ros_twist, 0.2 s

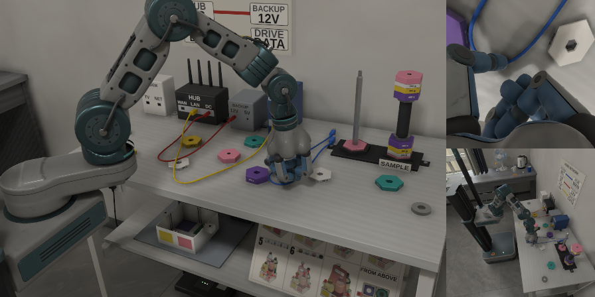R 466 -433 818, 6 -13 -99, -22 -97 12, 1, tips 0 -38 152, -21 0 86, 0 -18 114, 10 0 139. Base. Camera -444 -808 1442, 75 48 -47, 50 -86 -7

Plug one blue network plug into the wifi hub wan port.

twist: {linear: {x: -0.136, y: 0.013, z: 0.002}, angular: {x: -0.01, y: 0.14, z: -0.08}}
gripper: {position: 0.000}
thumb: {thumb_x: 0.000, thumb_y: 0.006, thumb_z: -0.001}
index: {index_x: 0.000, index_y: 0.000, index_z: 0.000}
middle: {middle_x: 0.000, middle_y: 0.000, middle_z: 0.000}
ring: {ring_x: 0.000, ring_y: 0.000, ring_z: 0.000}
cmd_vel: {linear: {x: 0.000, y: 0.000}, angular: {z: 0.00}}
